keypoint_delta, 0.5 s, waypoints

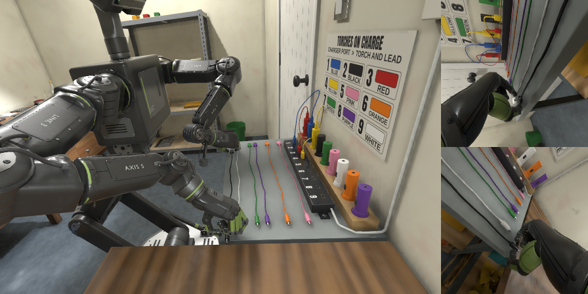R -34 438 386, 1 97 -26, 100 -2 -3, 10, tips 17 29 106, 17 65 108, 6 43 74, -10 40 66, -21 39 60. L -2 424 824, 9 70 71, -100 7 6, 11, tips 15 -28 124, 15 -66 126, 6 -44 74, -10 -40 66, -22 -40 59. Base. Camera 1241, -5 44 90, 99 11 0

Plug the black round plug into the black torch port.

R499508500505500501496500501t500500500i500500500m500500500r500500500l501500500 L499509501496501500505501499t502500500i501499500m500501500r500500500l500500500 B500499500
